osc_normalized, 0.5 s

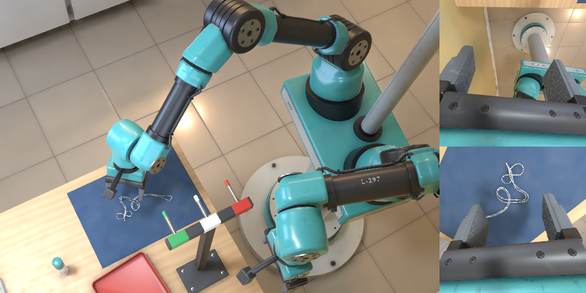R 721 -7 88, 16 30 -94, 87 -49 -1, 74. L 482 357 401, 0 0 -100, 0 -100 0, 94. Camera 788 542 1525, -22 -37 -90, -94 33 9

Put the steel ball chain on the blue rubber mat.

[-0.173, -0.222, 0.490, 0.002, 0.002, 0.007, -1.00, 0.000, 0.000, 0.000, 0.000, 0.000, 0.000, -1.00]
